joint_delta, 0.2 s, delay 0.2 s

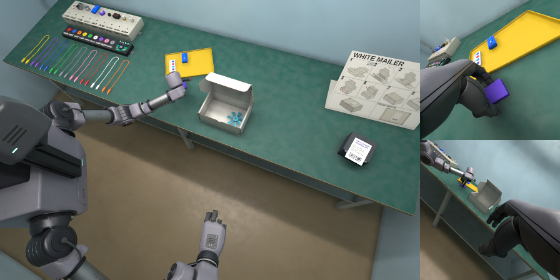R joints 26 47 116 94 -85 -29, 492 -282 252, 13 28 -95, 39 87 31, 51, tips 16 14 124, 23 79 125, 5 80 125, -11 40 66, -27 38 59. L joints 21 20 79 -18 -97 82, 492 528 15, 0 0 -100, 3 -100 0, 51, tips 15 -13 124, 23 -79 126, 5 -78 125, -11 -40 66, -27 -38 60. Torso joints 470. Base. Camera 563 -327 1109, 1 39 -92, 96 -26 -10

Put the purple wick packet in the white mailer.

R500501500501500500501t501500501i500500500r500500500l500500500 L499499500500500500486t500494500i499509500m500508500r500500500l500501500 B500500500
